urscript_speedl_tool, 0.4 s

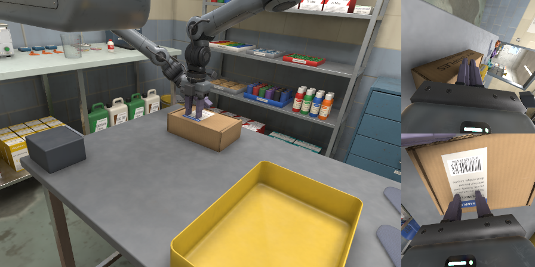R 1 363 893, -1 100 -1, 84 0 -54, 34. L 55 365 998, 73 49 -47, 41 -87 -28, 5. Base. Camera 451, 3 45 89, 100 -7 0

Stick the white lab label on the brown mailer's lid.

speedl(in_tool([0.107, 0.000, 0.003, 0.00, 0.00, 0.00]), a=5) # right
rq_move(163) # right
speedl(in_tool([-0.001, -0.002, 0.002, 0.01, -0.01, 0.00]), a=5) # left
rq_move(219) # left
set_base([0.000, 0.000, 0.000])
